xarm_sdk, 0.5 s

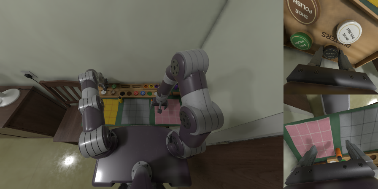R 326 -127 152, 0 0 -100, 0 100 0, 94. L 620 379 37, 28 8 -96, -27 96 0, 48. Base. Head 0 58. Camera 13 1 845, 53 0 -85, 0 -100 0
right.set_servo_cartesian([326.3, -126.5, 152.0, -179.9, -0.1, -180.0])
right.set_gripper_position(850)
left.set_servo_cartesian([619.5, 378.9, 37.2, -179.8, 16.8, -164.2])
left.set_gripper_position(438)
base.move(0.0, 0.0, 0.0)
head.move(0.1, 57.9)

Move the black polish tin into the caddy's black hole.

right.set_servo_cartesian([326.3, -126.4, 152.0, -179.9, -0.1, -180.0])
left.set_servo_cartesian([619.6, 378.8, 50.6, -179.8, 16.8, -164.2])
left.set_gripper_position(404)
base.move(0.1, 0.1, 0.0)
